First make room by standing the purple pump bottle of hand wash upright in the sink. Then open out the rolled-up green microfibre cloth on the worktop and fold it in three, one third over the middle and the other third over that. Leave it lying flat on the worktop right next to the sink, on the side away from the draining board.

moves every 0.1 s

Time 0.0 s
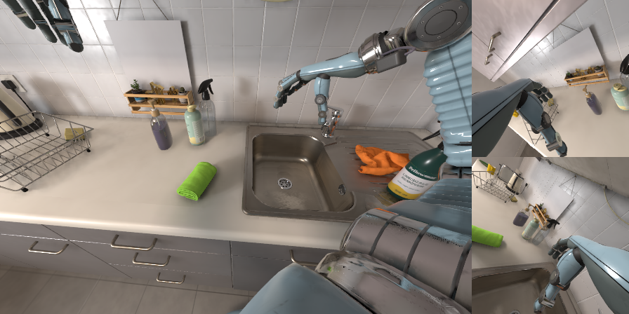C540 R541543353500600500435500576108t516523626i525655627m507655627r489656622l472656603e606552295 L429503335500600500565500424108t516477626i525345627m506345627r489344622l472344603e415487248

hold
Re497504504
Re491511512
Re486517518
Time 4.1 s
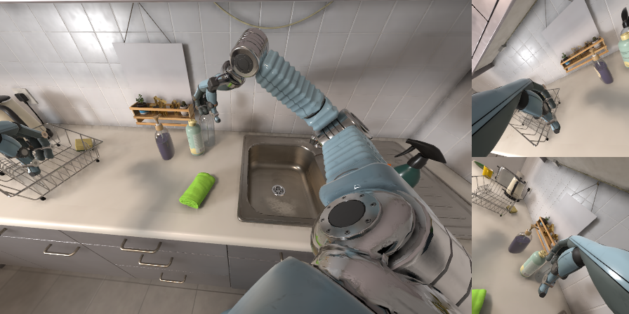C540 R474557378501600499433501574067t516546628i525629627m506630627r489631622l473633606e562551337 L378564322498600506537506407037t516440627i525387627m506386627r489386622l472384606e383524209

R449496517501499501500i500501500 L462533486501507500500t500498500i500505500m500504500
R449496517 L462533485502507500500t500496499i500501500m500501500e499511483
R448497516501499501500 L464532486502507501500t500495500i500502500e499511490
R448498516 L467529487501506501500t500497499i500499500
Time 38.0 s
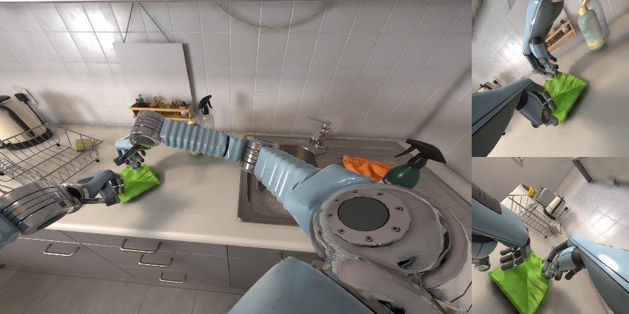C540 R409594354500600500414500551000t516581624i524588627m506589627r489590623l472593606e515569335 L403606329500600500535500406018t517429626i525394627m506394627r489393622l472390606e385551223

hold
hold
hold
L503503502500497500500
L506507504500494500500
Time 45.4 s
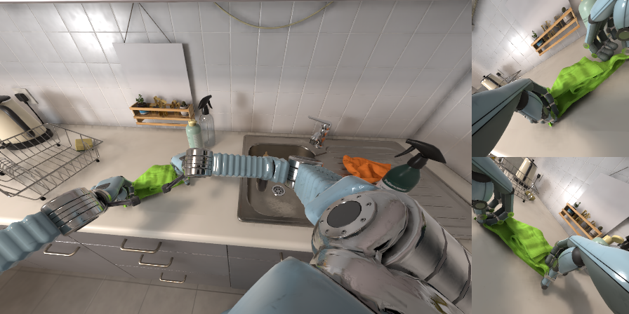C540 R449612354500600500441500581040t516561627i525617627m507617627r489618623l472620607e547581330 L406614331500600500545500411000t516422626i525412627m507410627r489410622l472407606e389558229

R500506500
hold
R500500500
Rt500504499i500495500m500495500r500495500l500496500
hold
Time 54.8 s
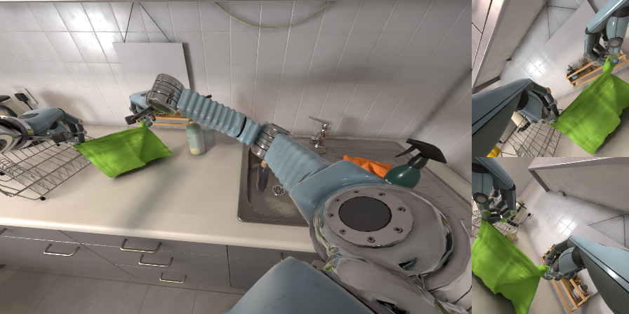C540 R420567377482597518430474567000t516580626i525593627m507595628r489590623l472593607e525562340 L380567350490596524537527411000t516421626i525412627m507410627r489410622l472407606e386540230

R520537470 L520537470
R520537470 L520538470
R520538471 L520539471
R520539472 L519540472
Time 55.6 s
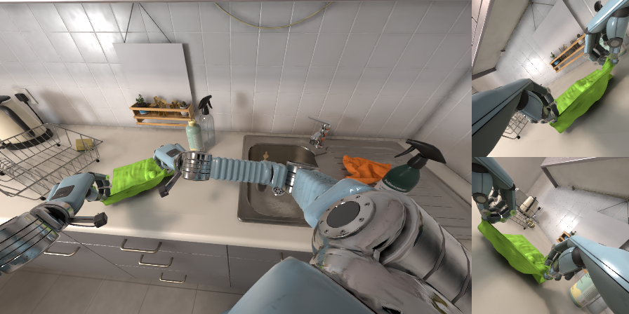C540 R437602353482597518430475567000t516580626i525593627m507595628r489590623l472593607e546585327 L396602325490597524537526411000t516421626i525412627m507410627r489410622l472407606e386562210

R514530479498500498500e514512488 L514531479497500499500
R510523484498500498500 L510523485497500499500
R507516489498500498500 L507516490
R504508495 L504508494498500499500
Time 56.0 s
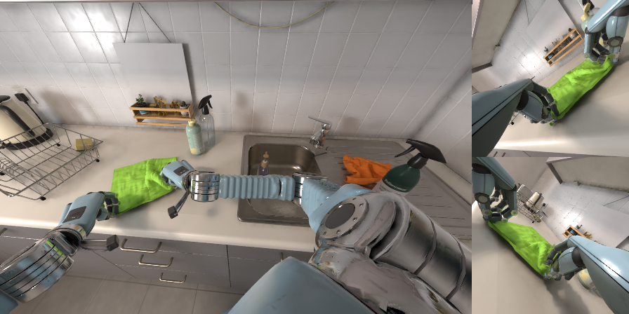C540 R442612346484598515429478567000t516580626i525593627m507595628r489590623l472593607e551589322 L401612318491597521538522410000t516421626i525412627m507410627r489410622l472407606e388568205

hold
R500500500
hold
Rt502515494r500501500
Rt501508497i499498499m500498499r499506500l500505500
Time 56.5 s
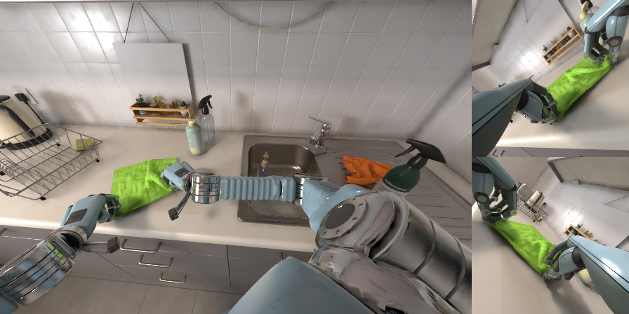C540 R442613345485598515429479567000t516580626i525593627m507595628r489590623l472593607e551589322 L402613317492598519538521410000t516421626i525411627m507410627r489410622l472407606e388568205

Rt501497500i500510500m500509499r500514500l499513501
Rt501488500i500518500m500516499r500520500l500519500
Rt501489501i500518501m500515500l500514500
Rt500487500i500512500m500510500r500510500l501511499
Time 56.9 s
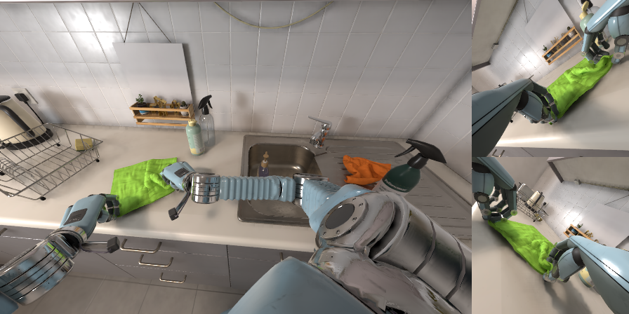C540 R442613345485598515429479567020t517572626i525609627m507609627r489609623l472610607e551589322 L402613317492598519538521410000t516421626i525412627m507410627r489410622l472407606e388567205

Rt499491501i500504500m500503500
Rt500497500
Ri500499500
Rt501501497
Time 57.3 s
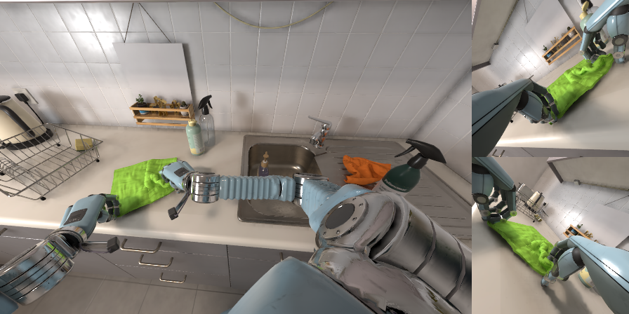C540 R442613345485598515429479567031t516565629i525613627m507613627r489612623l472615607e551589322 L402613317492598519538521410000t516421626i525412627m507410627r489410622l472407606e388567205

R501500500t501502495
R501492500t500501499
R503484500
R504481501498501499500t499494501
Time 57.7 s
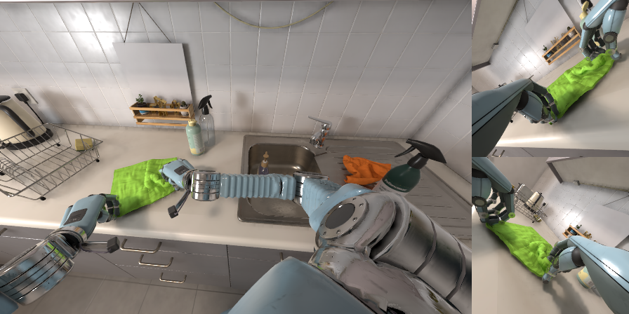C540 R443610345485598515429479567026t517569626i525612627m507613627r489613623l472616607e551588323 L402613317492598519538521410000t516421626i525412627m507410627r489410622l472407606e388567205

R506482503496503497500
R507485504494506494500
R507489505493507493500
R505492504494506494500
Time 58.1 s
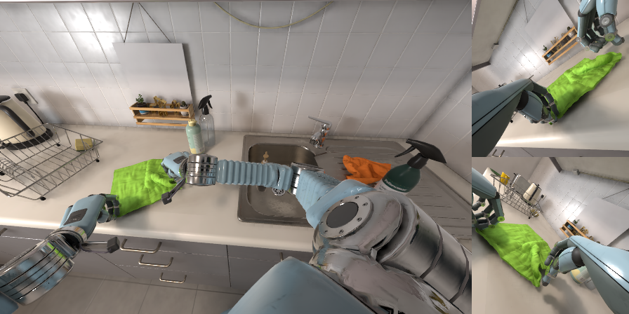C540 R446603347493599507433490574029t516566626i525612627m507613627r489613623l472616607e547584328 L402613317492598519538521410000t516421626i525412627m507410627r489410622l472407606e388568205

R504495503496505496500 L501500500
R502497501
hold
hold
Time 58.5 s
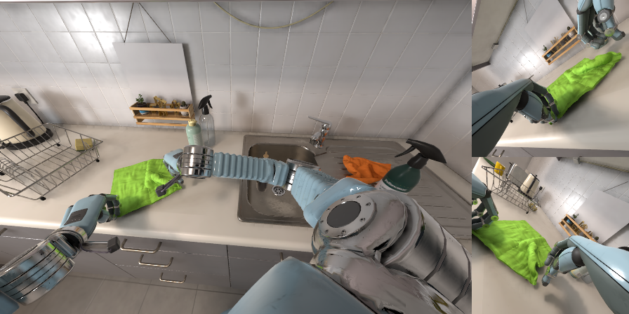C540 R447602347497600504436495577029t516566626i525612627m507613627r489613623l472616607e545583329 L402613317492598519538521410000t516421626i525412627m507410627r489410622l472407606e388568205

hold
R497500501500502500500t500496501i500503500m500503500r500504500l500503500
R493500502499506500500t500484501i500515500m500515500r500514500l500515500
R489501503499510499500t500484501i500516500m500515500r500515500
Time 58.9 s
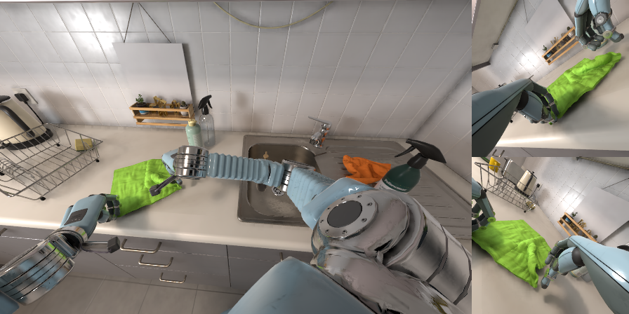C540 R445602348497600503441496581047t516558627i525621628m507621627r489621623l472625607e541583329 L402613317492598519538521410000t516421626i525412627m507410627r489410622l472407606e388568205

R485501505499513499500r500512499l500511499
R482500505499515499500
R482500505500515499500
R484500504500514499500e466498498
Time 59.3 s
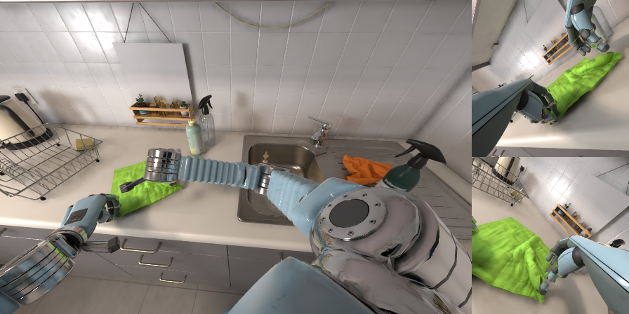C540 R438603350499600502461498592061t516551628i525628627m507628627r489629622l472631606e525585328 L402613317492598519538521410000t516421626i525412627m507410627r489410622l472407606e388568205

R487501503500512500500
R492507502500507500500
R497512501500503500500
R500516501
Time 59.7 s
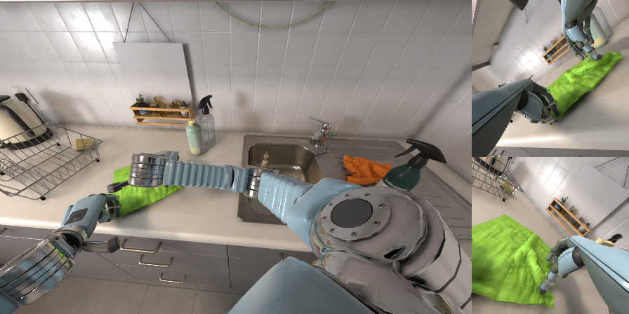C540 R435606351500600502470498595061t516551628i525628627m507628627r489629622l472631606e517585326 L402613317492598519538521410000t516421626i525412627m507410627r489410622l472407606e388568205

R500517500
R500516499
R500514499
R501508500
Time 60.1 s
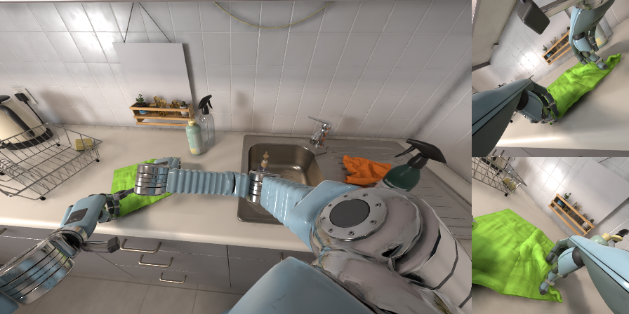C540 R435613351500600502470498595061t516550628i525628627m507628627r489629622l472631606e519588324 L402613317492598519538521410000t516421626i525412627m507410627r489410622l472407606e388568205

hold
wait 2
R500500500
R500501500
R499502500
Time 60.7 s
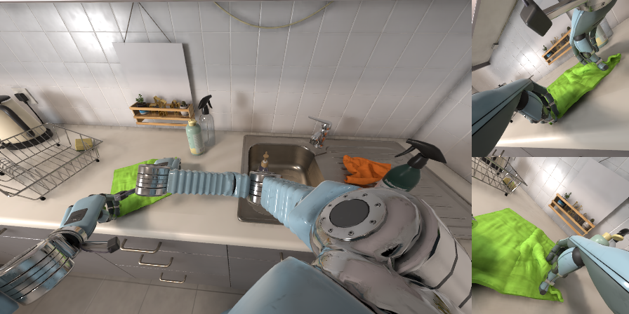C540 R435614351500600502470498595061t516550628i525628627m507628627r489629622l472631606e519589324 L402613317492598519538521410000t516421626i525412627m507410627r489410622l472407606e388568205

R500502500499500500500
R500502500t500496500i500503500m500504500r500503500l500504500
R500503500t500495500
R500503501t500491500i500506500m500506500r500505500l500505500
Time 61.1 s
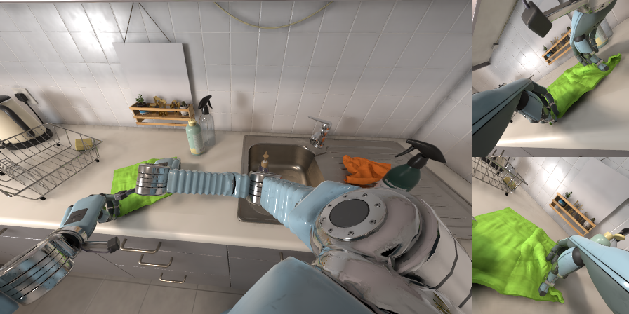C540 R434614351499600501470499595067t516547628i525631627m507631627r489632622l472635606e519589324 L402613317492598519538521410000t516421626i525412627m507410627r489410622l472407606e388568205

R500503501t500492499i500505500l500503500
R500503501t500490499i500508500m499507500r500505500l501504500
R500503501t500492499i500506500m499506500r500504500l500504500
R500503501t500491499i500508500m499509500r500506500l501503501
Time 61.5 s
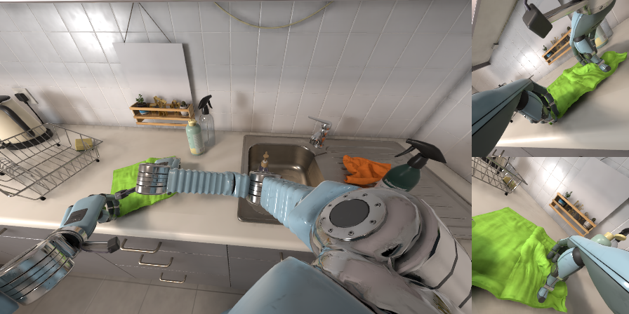C540 R434614352499600501470499595085t516537627i525639627m506638627r489637622l472640606e519589324 L402613317492598519538521410000t516421626i525412627m507410627r489410622l472407606e388568205

R500503501t500493499i501506499m500507500l500503500
R500503501t501492499i501508499m500509500r500506500l501502501
R500502502t501495499i501506499l500502501
Rt501493501i500508500m500508500r500506500l500507500
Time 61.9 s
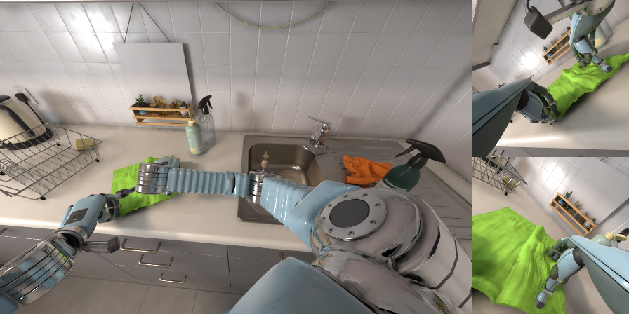C540 R434614352500600501470499595102t516529626i525648626m506648627r489644622l473644607e519589324 L402613317492598519538521410000t516421626i525412627m507410627r489410622l472407606e388568205

R500503501t500495501
R500503501t500489497i500507500m500507500r500505500l500506500
R500503501t500490495i500499500
R500502501t500489496i500500501m500506500r500505500l500504498
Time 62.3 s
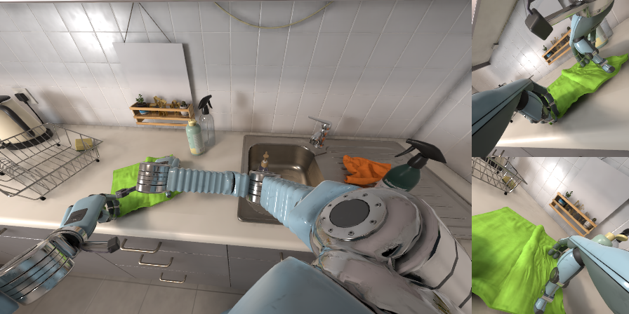C540 R434614353500600501470499595108t516518623i525653627m506655627r489649622l472652607e519589324 L402613317492598519538521410000t516421626i525412627m507410627r489410622l472407606e388568205

R500502501t500493498i500498501r500504500
R500503502t500502502i500503501m500505500r500506500l500504497
Rt500507503
Rt500508503i500503500m500502500
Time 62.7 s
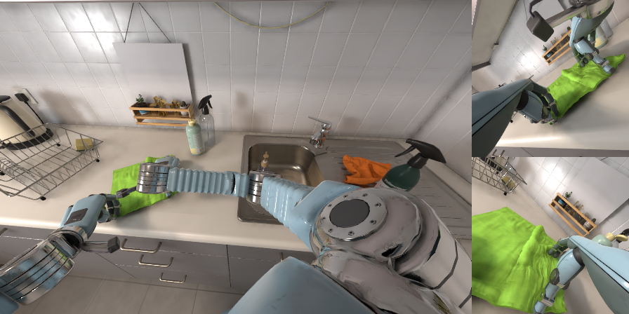C540 R433615353499600501470498595108t516519626i525656627m506660627r488656623l473654604e519589324 L402613317492598519538521410000t516421626i525412627m507410627r489410622l472407606e387568205

R500503501t500506501
Rt500503500m500498500
Ri499499500m500497500
hold
Rm500497501
Rt500498500i500499501m500497501
Rm500496501 Lt501490496i498505498m499503499r500498500l500498500
Rt500498500i500499501 Lt500498500i500494500m499493500r500490501l500491501
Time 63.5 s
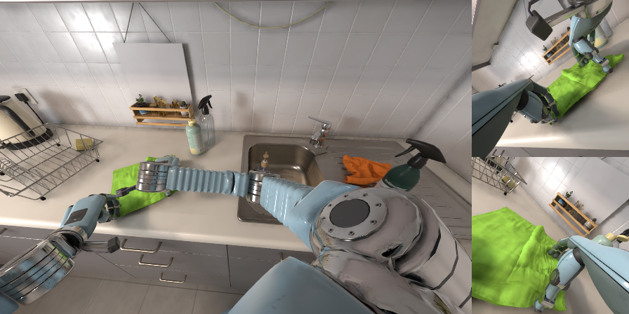C540 R433614354499600501470499595108t516523626i524656628m506657627r488656623l473654604e519588324 L402613317492598519538521410000t516421626i525411627m507410627r489410622l472407606e388568205

Rt500498500m500497501 Lt501505501i501483501m499486501r500486500l500484501
Lt501508501i500482501m499480500r500482500l500486501
Ri501499500 Lt501509500i500483500m500486500r500486499l500487499
Lt499508500i499491499m500492499l501492498
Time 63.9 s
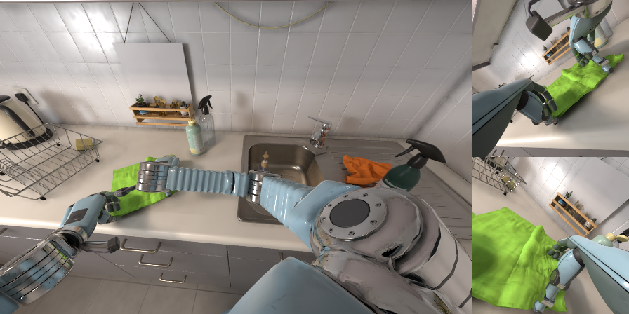C540 R433614354499600501470499595108t516521626i524655628m506655627r488656623l473654604e519588324 L402613317492598519538521410015t517426627i525395628m506394628r489393623l472391608e388568205

Rt500501500 Lt499509501r500497500
Lt499504500m500499500
Lt500501500
R501504500i500499500 Lt500499497
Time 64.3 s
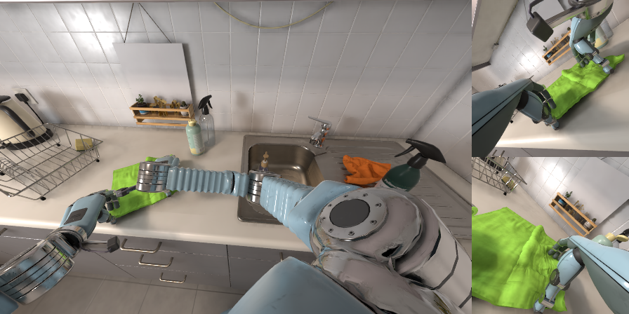C540 R433614354499600501470499595108t516522626i525655628m506655627r488656623l473654604e519588324 L402613317492598519538521410030t516435629i525388627m507389627r489388623l473385606e387567205

R501500500t501501500 L500496500
R501493500 L501488499t500499499
R500485502t500509501i500489500m500488500r500488500l500491502 L499482503500501500500
R497479504t499510502i500488500l500488502 L495479510e494482509
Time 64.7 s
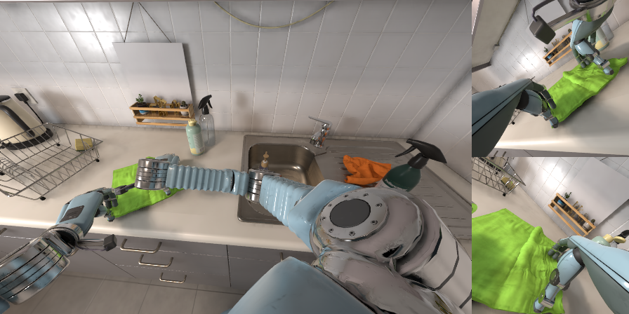C540 R434611354500600501470499595108t517525627i525652628m506651628r488653623l473653605e518587325 L402609317492598519537521410027t516432626i525388627m507389627r489388623l473385606e387565205

R492480512501499500500t499511501i500489500m500489500r500489500l500488501 L489483522499502499500
R488483525501497500500t500511500i500488500m500488500r500488500l499490499 L484491534498503499500
R486488534501493501500t500511500i500488500m500488500r500488500l500489499 L481497541497503499500
R488494538502488502500i500488500m500488500r500488500l500489499 L479498544497503499500
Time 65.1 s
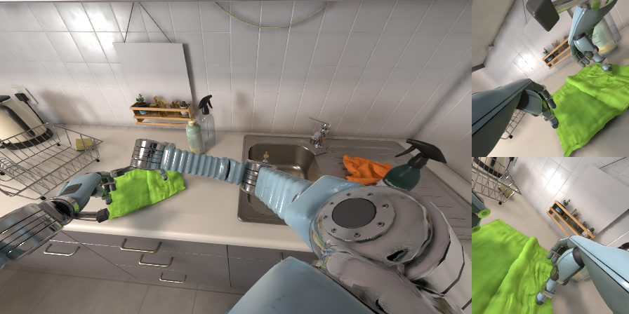C540 R429604362500600502466498594085t516535629i525637628m506637627r489638623l473638607e516582328 L397604328494598517535518408027t516432626i525388627m507389627r489388623l473385606e386558216

R491498540503485502500t500507499i500488500m500488500r500488500l500489500e516486512 L479497544498503500500
R492500540504484502500t500506500i500488500m500488500r500488500l500488500 L479498544498503500500
R493501538504485502500t500511500i500488500m500488500r500488500l500488500 L479498544498503499500
R494503533503487502500t500511500i500488500m500488500r500488500l500495500 L479499543498503499500
